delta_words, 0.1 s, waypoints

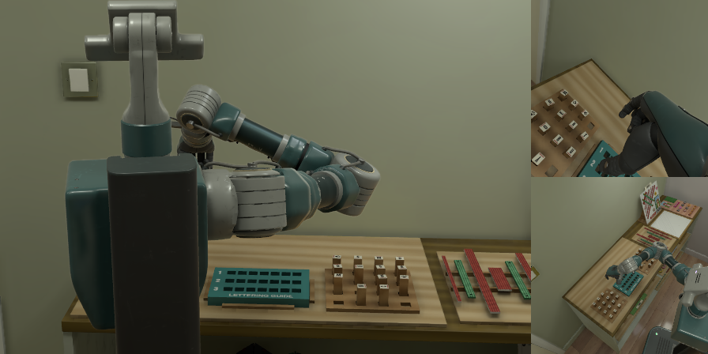R -159 595 1753, 0 100 0, -17 0 99, 50, tips 15 0 125, 15 87 126, 6 43 75, -10 40 66, -22 39 60. Base. Camera 830, 0 31 95, 100 0 0

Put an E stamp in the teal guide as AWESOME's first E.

R left 13 down 21 away 4 tipaway 0 close 14t500511500i500489500m500500500r500500500l500501500 B500500500
